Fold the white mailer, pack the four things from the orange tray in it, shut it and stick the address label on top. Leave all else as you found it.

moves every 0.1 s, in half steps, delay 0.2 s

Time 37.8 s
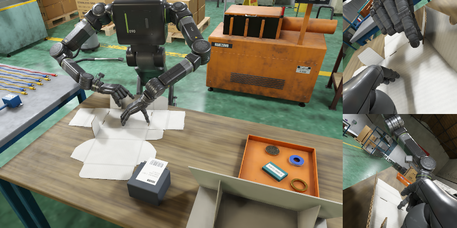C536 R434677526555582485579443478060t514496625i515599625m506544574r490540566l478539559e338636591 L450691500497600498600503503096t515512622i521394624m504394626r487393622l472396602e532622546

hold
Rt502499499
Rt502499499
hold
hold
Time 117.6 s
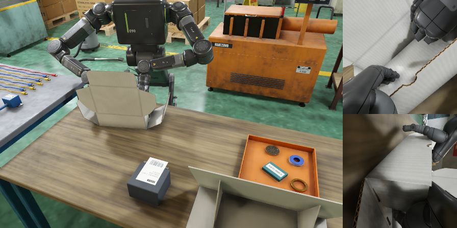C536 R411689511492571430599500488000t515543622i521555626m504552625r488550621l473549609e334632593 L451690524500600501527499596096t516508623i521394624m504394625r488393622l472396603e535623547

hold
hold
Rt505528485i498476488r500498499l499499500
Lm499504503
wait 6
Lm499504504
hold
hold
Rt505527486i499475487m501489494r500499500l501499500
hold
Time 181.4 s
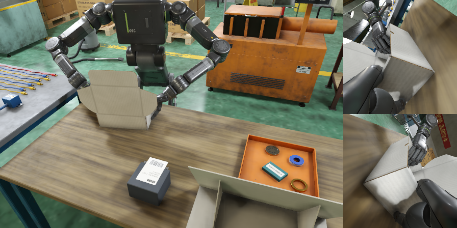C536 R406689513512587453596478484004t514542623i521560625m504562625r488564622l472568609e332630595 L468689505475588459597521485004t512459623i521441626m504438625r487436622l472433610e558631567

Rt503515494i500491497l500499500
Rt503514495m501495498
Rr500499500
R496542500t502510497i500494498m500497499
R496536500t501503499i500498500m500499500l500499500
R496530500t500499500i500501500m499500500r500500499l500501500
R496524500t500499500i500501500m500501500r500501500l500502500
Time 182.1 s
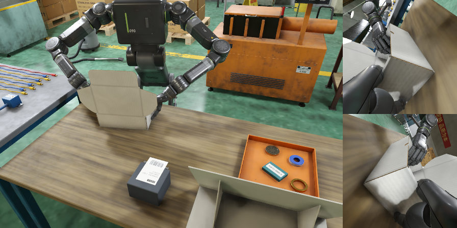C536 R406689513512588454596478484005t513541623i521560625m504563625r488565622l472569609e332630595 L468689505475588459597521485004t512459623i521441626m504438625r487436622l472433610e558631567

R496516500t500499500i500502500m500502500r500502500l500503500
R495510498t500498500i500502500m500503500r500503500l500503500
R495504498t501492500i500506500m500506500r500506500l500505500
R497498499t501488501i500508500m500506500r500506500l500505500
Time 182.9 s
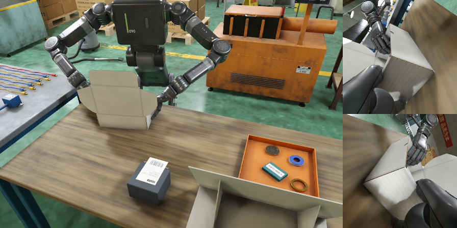C536 R406688513511588454597479484029t514527624i521572625m504570625r488572621l472576609e331629595 L468689505475588459597521485004t512459623i521441626m504438625r487436622l472433610e559630567

Rt501499500i500499500l500497500
Ri500498500l500498500
Ri500498500
Ri500498500l500498500
Ri500498500
R500500500
Ri500498501
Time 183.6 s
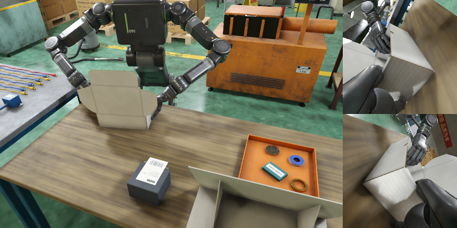C536 R406688513511588454597479485029t515526624i521570625m504568625r488569621l472571609e331629595 L468689505475588459597521485004t512459623i521441626m504438625r487436622l472433610e559630567

hold
Rl501498500
Ri501499500
hold
Rt500505500i500498500m500495500r500496500l500499500
hold
Rm500495500r500501500l500499500
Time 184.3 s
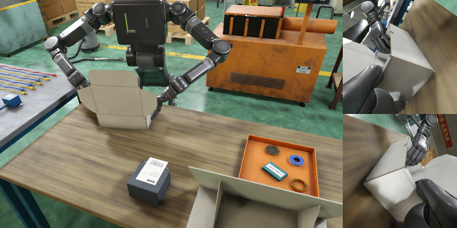C536 R406688513511588454597479484026t515527624i522569626m504567625r487569621l473571609e331629595 L468689505475588459597521485004t512459623i521441626m504438625r487436622l472433610e559630567

Rt500504500m500501500r500501500l501500500
Rt500504500r500501500l501500500
Rt500504500l500500499
Rt500504500l499500500
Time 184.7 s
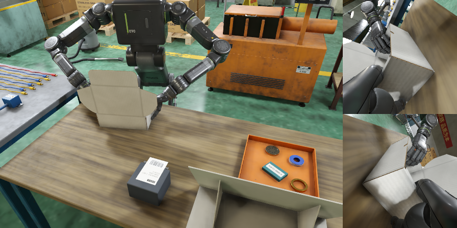C536 R406688513511588454597479484019t515532624i521567626m504566626r487569622l473571609e331629595 L468689505475588459597521485004t512459623i521441626m504438625r487436622l472433610e559630567

Rt500504500
Rt500504500
Rt500504500
Rt500504500
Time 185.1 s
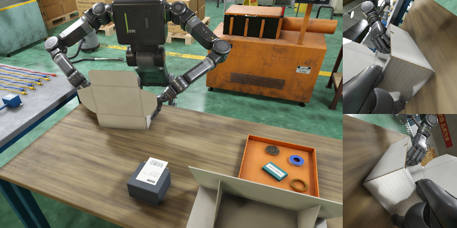C536 R406688513511588454597479484014t515538624i521567626m504567626r487569622l472572609e331629595 L468689505475588459597521485004t512459623i521441626m504438625r487436622l472433610e559630567

Rt500504500
Rt500504500
Rt500507497i500493498m500496499r500499500
Rt502519490i499486496m501493497r500497499l500498500
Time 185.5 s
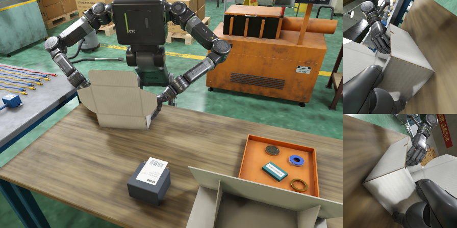C536 R406688513511588454597479484011t515542625i521567626m504567626r487569622l472572609e331629595 L468689505475588459597521485004t512459623i521441626m504438625r487436622l472433610e559630567

Rt504530482i499481493m501489495r500495499
Rt505531482l501497500
Rt505529483r501496499l501496500
Rr501495499
hold
Rl500497499
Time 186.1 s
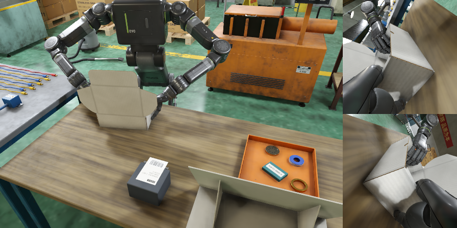C536 R406688513511588454597480485004t515545623i521563624m504565625r488567621l473570609e331629595 L468689505475588459597521485004t512459623i521441626m504438625r487436622l472433610e559630567

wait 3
R500500500
R500504500
R500508500
R500510500
R500512500
hold
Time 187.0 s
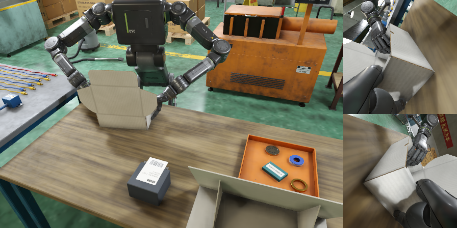C536 R406688513511588454597480485004t515545623i521562624m504565624r488567621l472570609e331629595 L468689505475588459597521485004t512459623i521441626m504438625r487436622l472433610e559630567

hold
R498514501
R498518501
R498520501
R498524501
R498526501e504506498
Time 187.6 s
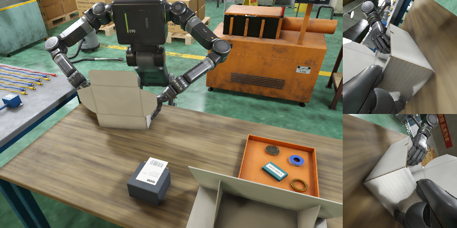C536 R406688513511588453597479485004t515545622i521562624m504565624r488567621l472570609e331629595 L468689505475588459597521485004t512459623i521441626m504438625r487436622l472433610e559630567

R498530501
R498534501
R498536501
R498538501
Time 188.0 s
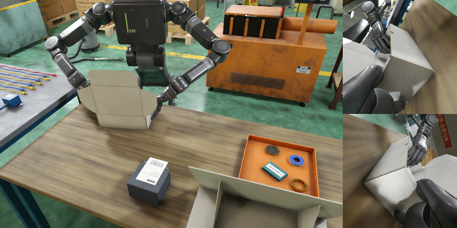C536 R406689513512587453596479484004t515545622i521562624m504564624r488567621l472570609e331629595 L468689505475588459597521485004t512459623i521441626m504438625r487436622l472433610e559631567

R498542501
hold
hold
hold
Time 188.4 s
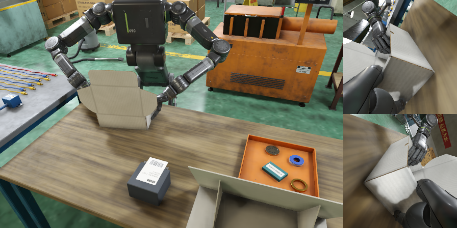C536 R406689513512587453596478484004t514545622i520562624m504564624r488567621l472570609e331629595 L468689505475588459597521485004t512459623i521441626m504438625r487436622l472433610e558631567

R496542502t504524488i500487496m500493498r500496499l501498500
R496544502t504520491i500489497m500494499r500497499
Rt503517493i500491498m500495499
Rt503515494i500492498m500495499r500498500l500499500
Rt503513495i500493498m500496499
Rt503512495
Rt503511496i499494498
Rt503510496
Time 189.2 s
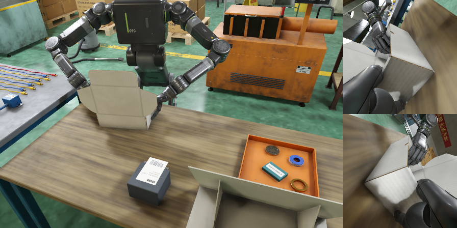C536 R406689513512588454596478484004t514544622i521562625m504565625r488567622l472571609e331629595 L468689505475588459597521485004t512459623i521441626m504438625r487436622l472433610e558631567

Ri500495499m500497499 L505520502t503491498i499507498m500503499l500501500
R496536500t503510497 L505516502t501497499i500502499m500501499r500501500
R496528500 L504512500t500501500i500499500m500499500r500499500l500499500
R496522500t503509497 L504506500t500502500m500499500r500499500l500499500
R496516500 L505496502t500502500i500499500m500498500r500498500l500498500e510488503
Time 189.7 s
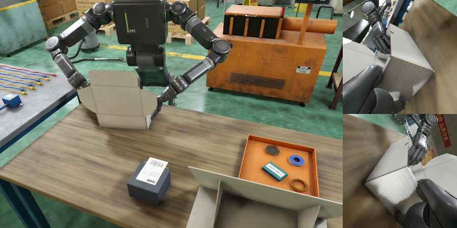C536 R406689513512588454596479484005t513544622i521563625m504565625r488567622l472571609e331629595 L468689505475588459597521485006t512459623i521440626m503438625r487435622l472432610e559630567

R496510500 L505468513502500499500t501502500i500498500m500498500r500497500l500497500e520470501
R496506502 L505436522504498498500t501507500i500495499m500495499r500495500l500495500
R498504501 L503416524510496492500t502514501i500489499m500490500r500490500l500492500
L500412522516496487500t502519501i500482498m501484499r501488500l500487499
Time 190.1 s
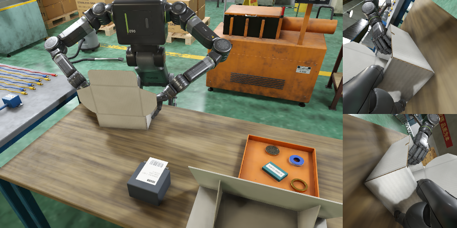C536 R405689513511588454597479484005t514544622i521563625m504565625r488567622l472571609e331628595 L469685507476589461597520486011t512462623i521437626m503434625r487432622l472429610e562625567

L497414519521494483500t502516501i500488500m501489500r500490500l501490499
R497506503 L493418520524492484500i500495500m500497500r500496500l501496499
R487506521 L484430524525484488500i500501501r500501500l500502500
R477506540 L474448532525474492500l500503500
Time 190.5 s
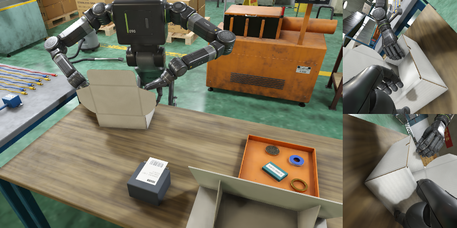C536 R405689513511588454597479484005t514544623i521563625m504565625r488567622l472571609e331628595 L469667511486595471599512492046t515481624i521420625m504420625r487419622l473416609e563614562

R472506554 L468454537526470494500
R474506554 L466454540526470494500l500501500
R484506535 L468456537524470495500e477474475
R495506515 L470460534524472495500e477472475
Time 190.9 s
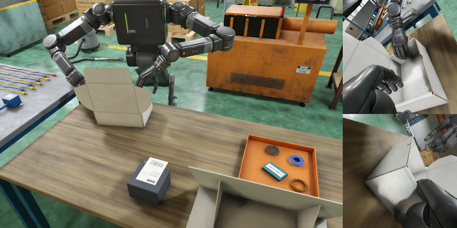C536 R401689521511588454597479484005t514544623i521563625m504565625r488567622l472570609e326626603 L464655518496599487599506512047t515484624i521422625m504422625r487421622l473419609e560609557

L482474520516482496500
hold
hold
L501500502
